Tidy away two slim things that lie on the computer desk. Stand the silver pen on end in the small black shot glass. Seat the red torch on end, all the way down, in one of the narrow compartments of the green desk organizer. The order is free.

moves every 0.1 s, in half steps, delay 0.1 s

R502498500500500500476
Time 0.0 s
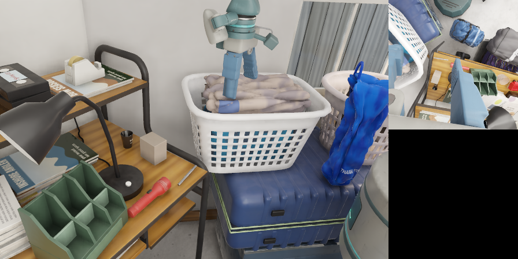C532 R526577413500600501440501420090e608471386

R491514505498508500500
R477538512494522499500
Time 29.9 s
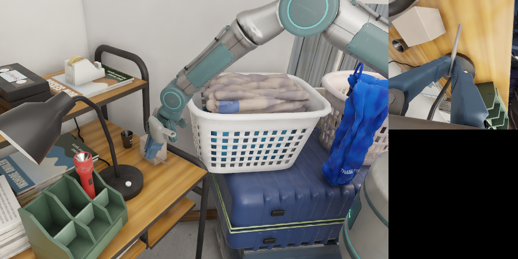C532 R470646444463592515517523404008e560522407

R465478515490524525500
R464478517492526525500
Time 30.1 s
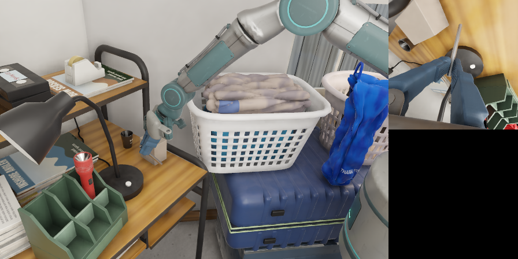C532 R466644445456588515506520402008e560522408

R464480521492526525500
R464480525492526525500
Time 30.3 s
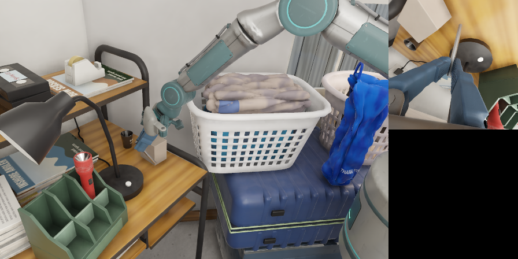C532 R461642448449584517494517402008e560523409

R463480531493526528500
R465478537495528528500
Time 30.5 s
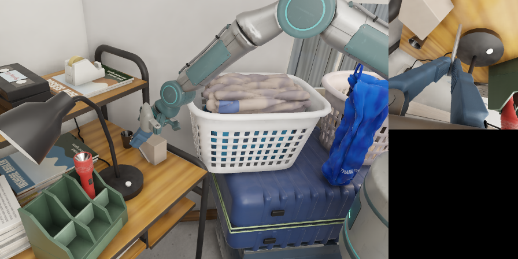C532 R457640451443580520483513402008e559525410

R466478545500528526500
R469478551500528524500
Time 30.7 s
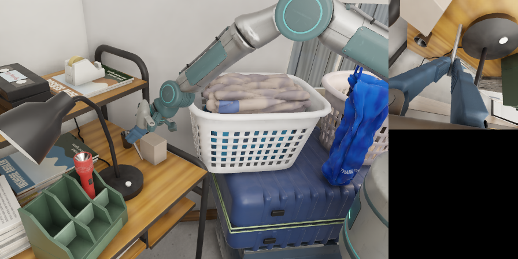C532 R453638456438574526472510405008e559527410

R473478558502528524500
R476474564504528524500
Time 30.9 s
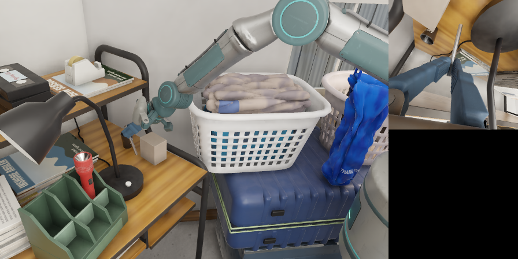C532 R449636462435569533461507408008e558529411

R484476569506530523500
R489476575508532521500
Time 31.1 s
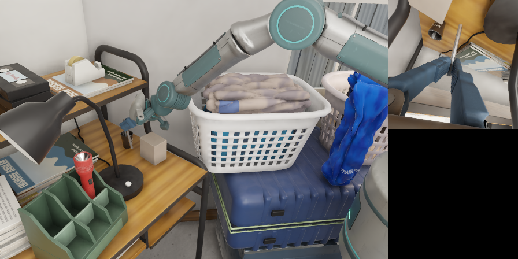C532 R447633470433562541450504413008e557532412

R499478574511530517500
R504480567511526515500
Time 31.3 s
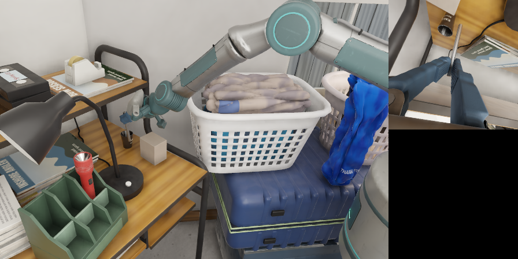C532 R446631478435557551441504420008e557536413

R507486539507516509500
R505492512
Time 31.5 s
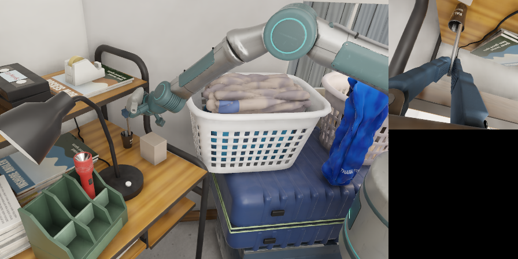C532 R446630483437553556435503424008e556538414

hold
hold
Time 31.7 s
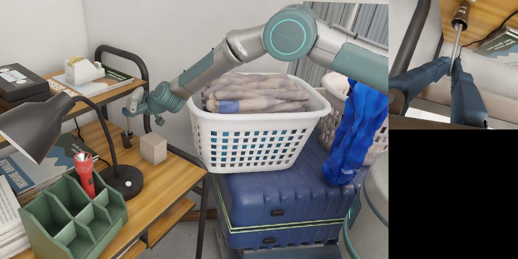C532 R446630483437552557435504424008e556538414

R487510513502500500500
R474524526502502498500
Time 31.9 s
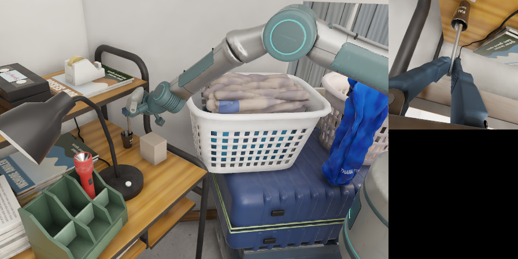C532 R445631484437552557435504424008e556540414

R472546522503502492500
R477554510501500490500
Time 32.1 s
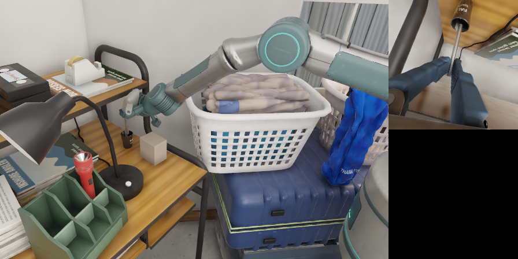C532 R442636487439554558434507425008e554549415

R486544499501498490500
R490526495501498492500
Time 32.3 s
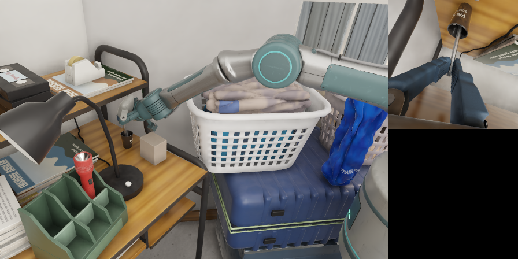C532 R439642487441556558435509425008e553557415

R494518495501500492500
R496520496501500494500
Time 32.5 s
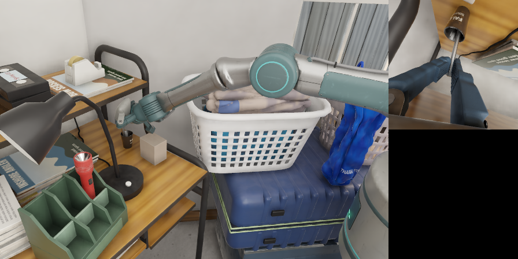C532 R438644487443558558435512425008e552562414

R500520496500500496500
R504516498
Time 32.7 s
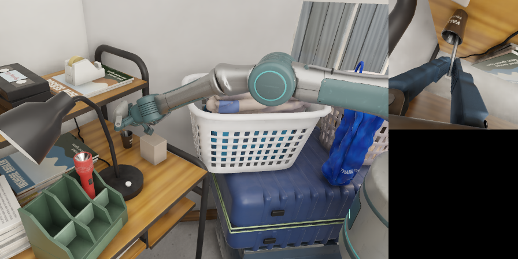C532 R437646487444559558435513425008e552567414

R506508499
hold
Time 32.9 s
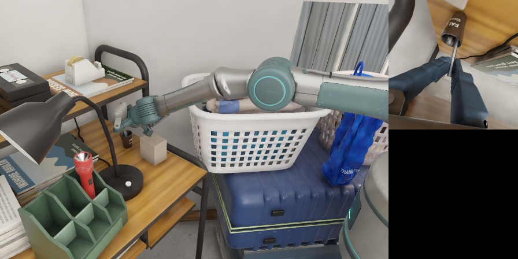C532 R437647487444558559435513425008e552568414

hold
R508504499498500500518
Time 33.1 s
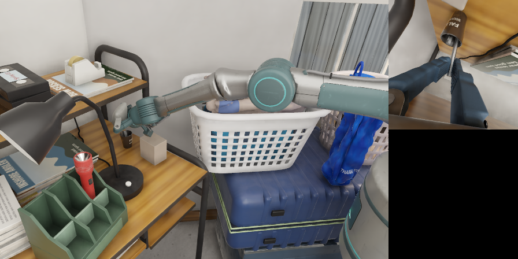C532 R437647487444558559435513425008e552568414

R508502499
R508500499
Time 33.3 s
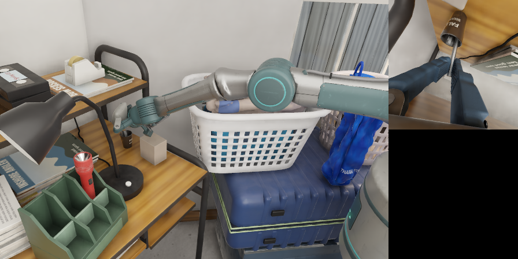C532 R437647487444559559435513425008e552568414

hold
R507500493
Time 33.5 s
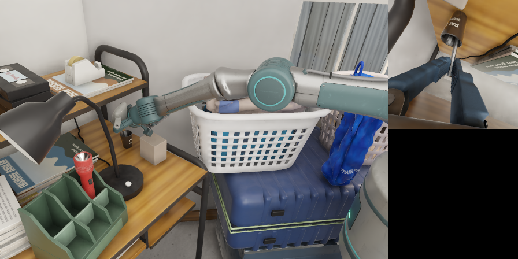C532 R437647487444559559435513425008e552568414

R507498487
R516482477
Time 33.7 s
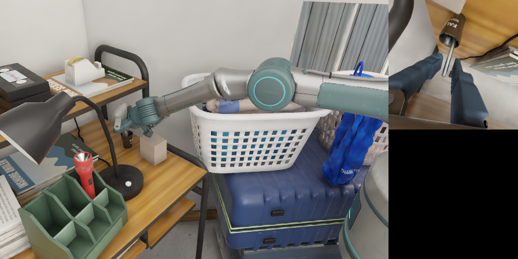C532 R437647486444559558435513425026e552567413

R531472467
R546462456
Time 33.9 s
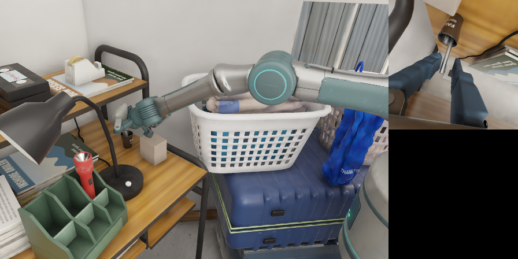C532 R439645482444559558435513425026e552558412

R557458447
R559456443
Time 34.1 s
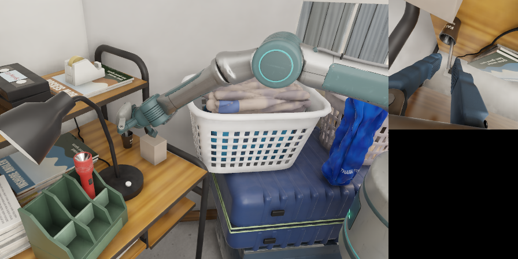C532 R444640477444559558435513425026e553546410

R557460449
R537474469
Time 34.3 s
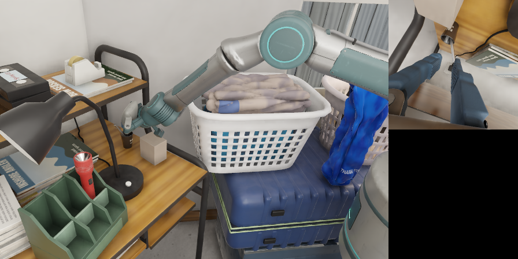C532 R450636471443559558436513425026e554535407

hold
hold
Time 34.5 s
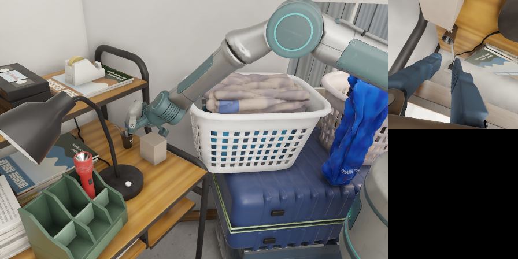C532 R451635469444559558435513425026e555533407

hold
R506496501
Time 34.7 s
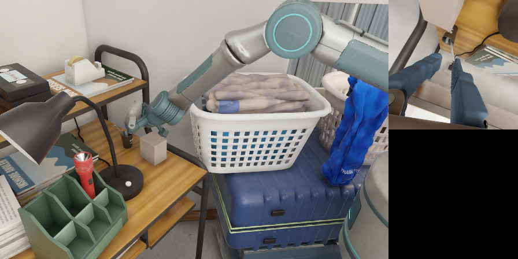C532 R451635470444559558435513425026e555533407

hold
hold
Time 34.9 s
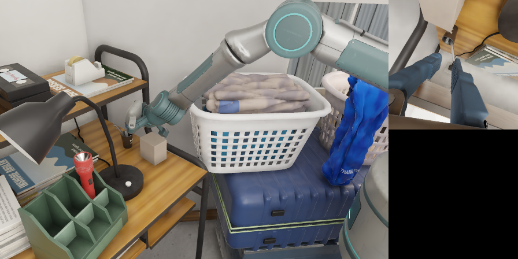C532 R452635469444559558435513425026e555533407

hold
hold
